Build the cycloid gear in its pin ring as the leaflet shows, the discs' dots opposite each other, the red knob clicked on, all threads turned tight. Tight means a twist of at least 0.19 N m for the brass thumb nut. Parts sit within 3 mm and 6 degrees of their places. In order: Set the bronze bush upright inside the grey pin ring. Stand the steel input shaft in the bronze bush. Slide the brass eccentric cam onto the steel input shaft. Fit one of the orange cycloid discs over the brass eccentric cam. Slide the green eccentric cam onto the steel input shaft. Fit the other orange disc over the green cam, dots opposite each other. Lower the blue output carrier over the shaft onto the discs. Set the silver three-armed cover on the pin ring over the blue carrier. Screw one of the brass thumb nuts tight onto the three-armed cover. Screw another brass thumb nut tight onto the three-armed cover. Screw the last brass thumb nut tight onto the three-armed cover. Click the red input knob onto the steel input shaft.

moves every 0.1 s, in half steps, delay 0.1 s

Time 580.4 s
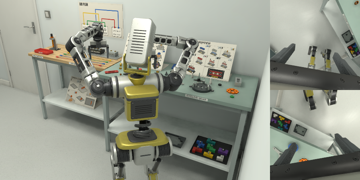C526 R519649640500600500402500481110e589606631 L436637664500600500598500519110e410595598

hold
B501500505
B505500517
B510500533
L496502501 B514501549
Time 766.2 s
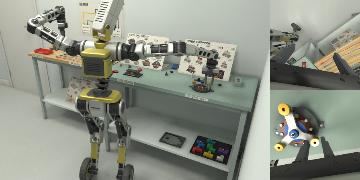C526 R631681644500600500594500465033e568606615 L356619736500600500483500598110e326582673

R500498500500384500500
R500498500500384500500
R500500500500384500500
R500500500500384500500
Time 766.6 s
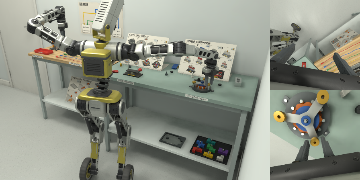C526 R631681644500600500588500548033e568607615 L356619736500600500483500598110e326582673

R500502500500384500500e497510492
R500500500500386500500
R500500500500386500500
R500500500498410500500
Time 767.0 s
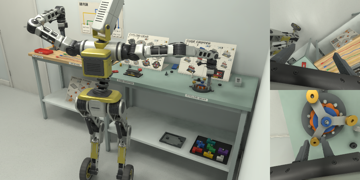C526 R631681644500600500523500597033e568609614 L356619736500600500483500598110e326582673

R500500500500454500500
hold
hold
hold
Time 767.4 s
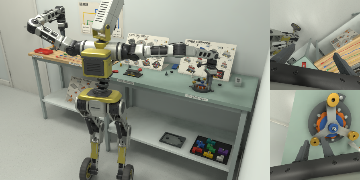C526 R631681644500600501492499600033e568609614 L356619736500600500483500598110e326582673

R500500500500500500467
hold
hold
hold
R500500500500526500500
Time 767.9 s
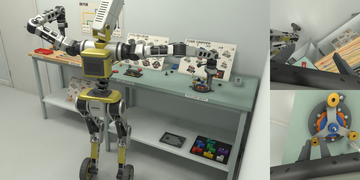C526 R631681644500600500492500600024e568609614 L356619736500600500483500598110e326582673

R500500500500570500500
R500500500500604500500
R500500500500614500500
R500500500500616500500
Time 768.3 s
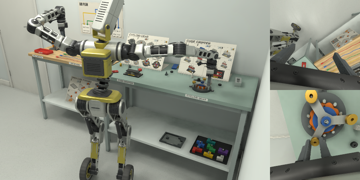C526 R631681644500600500545500589024e568608614 L356619736500600500483500598110e326582673

R500500500500616500500
R500500500500616500500
R500500500500616500500
R500500500500616500500e500500500
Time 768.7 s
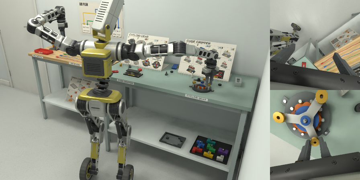C526 R631681644500600500597500525024e568607615 L356619736500600500483500598110e326582673

R500500500500616500500
R500500500500616500500
R500500500500616500500
R500500500502616500500
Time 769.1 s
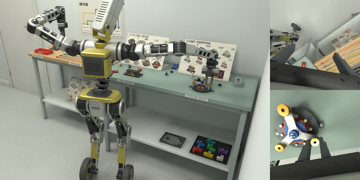C526 R631681644500600500583500444024e568606615 L356619736500600500483500598110e326582673

R500500500502616500500
R500500500500616500500
R502500500500616500500e500502502
R502500500502616500500
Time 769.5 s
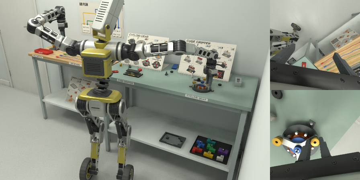C526 R631681644500600500513500401024e568605616 L356619736500600500483500598110e326582673

R502500500502616500500
R502500500502616500500
R502500500502616500500
R502500500502616500500
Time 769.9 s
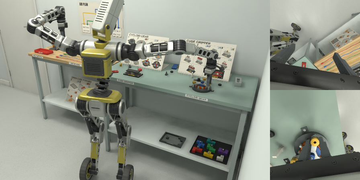C526 R631681644500600500434500425024e568604617 L356619736500600500483500598110e326582673

R502500500500616500500
R502500500500616500500
R500500500500616500500e500496502
R500502500500616500500
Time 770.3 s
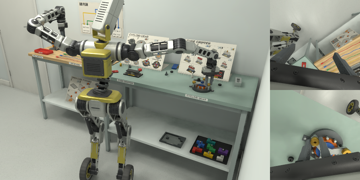C526 R631681644500600500400500500024e568603618 L356619736500600500483500598110e326582673

R500502500500616500500
R500502500500590500500
R500500500500544500500
R500500500500512500500
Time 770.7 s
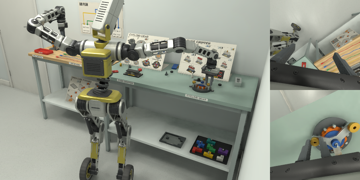C526 R631681644500600500424500565024e568602619 L356619736500600500483500598110e326582673

hold
hold
R500500500500500500510
R500500500500500500509
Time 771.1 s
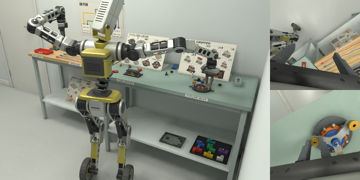C526 R631681644500600500425500567027e568601619 L356619736500600500483500598110e326582673

hold
hold
R500502500500474500500
R500502500500430500500
R500500500500396500500
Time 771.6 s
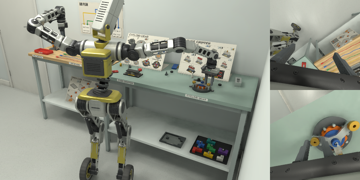C526 R631681644500600500421500562033e568602619 L356619736500600500483500598110e326582673

R500498500500386500500
R500500500500384500500
R500502500500384500500
R500500500500384498500
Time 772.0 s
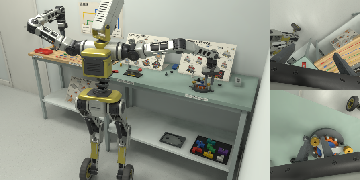C526 R631681644500600500401500487033e568603618 L356619736500600500483500598110e326582673

R500500500500384498500
R500498500500384500500
R500500500500384500500e503516491
R500500500500384500500
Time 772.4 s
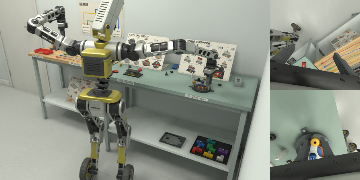C526 R631681644500600500445500417033e568604617 L356619736500600500483500598110e326582673

R500500500500384500500
R500500500498384500500
R500502500500384500500
R500502500500384500500
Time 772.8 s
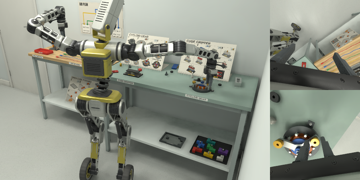C526 R631681644500600500516500401033e568606616 L356619736500600500483500598110e326582673

R500500500500386500500
R500500500500384500500
R500500500500384500500
R500500500500384500500
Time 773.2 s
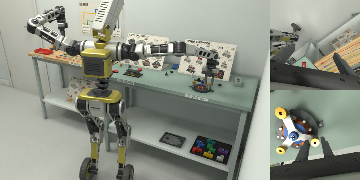C526 R631681644500600500590500456033e568607615 L356619736500600500483500598110e326582673

R500500500500384500500
R500500500500384500500
R500500500500384500500
R500500500500384500500
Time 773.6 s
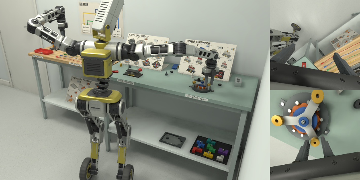C526 R631681644500600500592500538033e568607615 L356619736500600500483500598110e326582673

R500498500500384500500
R500500500500384500500
R500500500500384500500
R500500500500410500500e501512496
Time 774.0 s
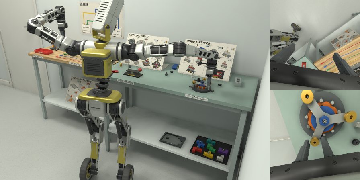C526 R631681644500600500532500595033e568608614 L356619736500600500483500598110e326582673

R500500500500456500500
R500500500500488500500
hold
hold
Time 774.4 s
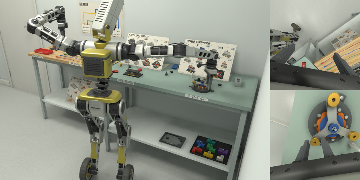C526 R631681644500600500491500600033e568609614 L356619736500600500483500598110e326582673

R500500500500500500467
hold
hold
hold
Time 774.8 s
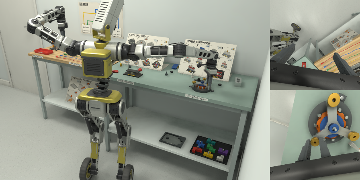C526 R631681644500600500491500600024e568609614 L356619736500600500483500598110e326582673

R500500500500526500500
R500500500500572500500
R500500500500604500500
R500500500500614500500
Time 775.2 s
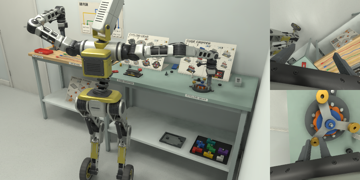C526 R631681644500600500525500597023e568609614 L356619736500600500483500598110e326582673

R500500500500616500500
R500500500500616500500
R500500500500616500500
R500500500500616500500
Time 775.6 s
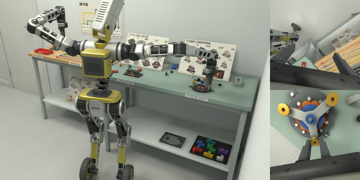C526 R631681644500600500589500546023e568608615 L356619736500600500483500598110e326582673

R500500500500616500500
R500500500500616500500
R500500500500616500500
R500500500500616500500e500500500
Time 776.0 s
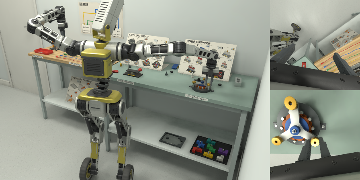C526 R631681644500600500593500463023e568607615 L356619736500600500483500598110e326582673

R500500500500616500500
R500500500500616500500
R500500500500616500500
R500500500500616500500
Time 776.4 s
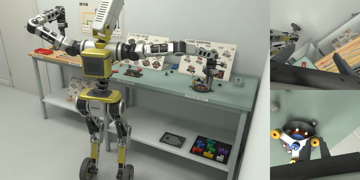C526 R631681644500600500534500406023e568606616 L356619736500600500483500598110e326582673

R500500500500616500500
R500500500500616500500
R500500500500616500500
R500500500500616500500
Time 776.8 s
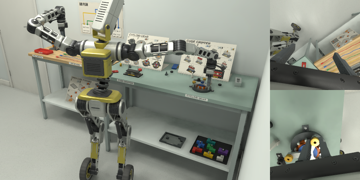C526 R631681644500600500452500412023e568605617 L356619736500600500483500598110e326582673

R500500500500616500500e500500500
R500500500500616500500
R500500500500616500500
R500500500500616500500
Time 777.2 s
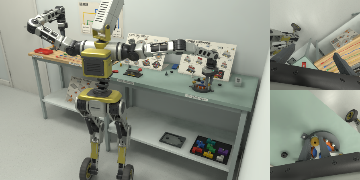C526 R631681644500600500402500479023e568604617 L356619736500600500483500598110e326582673

R500500500500616500500
R500500500500616500500
R500500500500590500500
R500500500500546500500
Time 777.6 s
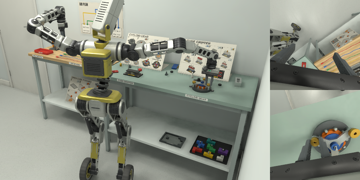C526 R631682644500600500418500558023e568602619 L356619736500600500483500598110e326582673

hold
hold
R500500500500500500510
hold
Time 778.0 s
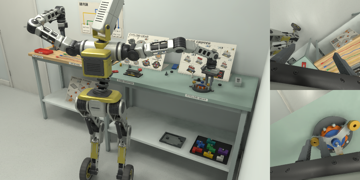C526 R631682644500600500426500567023e568602619 L356619736500600500483500598110e326582673

hold
hold
R500500500500492500500
R500500500500452500500
R500502500500410500500
